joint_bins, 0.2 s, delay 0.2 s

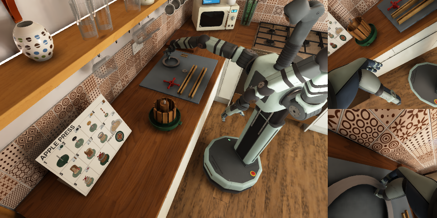R joints 106 53 -28 42 8 -28 32, 359 -801 27, -1 0 -100, 0 -100 0, 5, tips 13 27 105, 13 52 106, 5 36 62, -9 34 55. L joints 168 4 29 139 1 -16 0, 303 54 161, -40 5 -92, -80 47 37, 81, tips 13 10 103, 18 -89 104, 3 -89 105, -11 -90 102. Torso joints 784. Base. Camera 873 524 941, -22 -62 -75, -94 34 -1

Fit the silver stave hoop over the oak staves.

133 127 125 133 128 130 126 0 128 129 128 128 129 128 128 128 127 128 128 128 128 128 128 128 128 128 128 255 128 128 128 128 128 128 128 128 128 128 128 128 128 128 128 128
